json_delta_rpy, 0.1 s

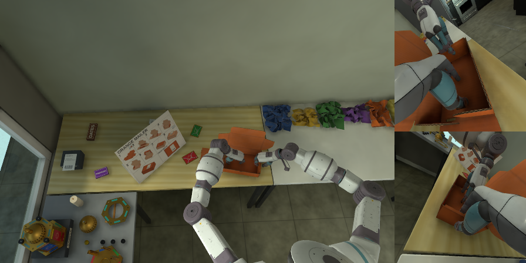R 716 -116 860, 2 7 -100, 41 91 7, 7, tips 21 38 153, 24 77 155, 8 54 93. L 778 34 823, 0 0 -100, 20 98 0, 38, tips 21 -17 153, 22 -96 154, 9 -54 93. Base. Camera 130 401 2578, 47 -8 -88, -20 -98 -1

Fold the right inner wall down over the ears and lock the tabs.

{"right": {"position": {"x": 0.7, "y": -0.3, "z": 0.2}}, "left": {"grip": 0.39}}
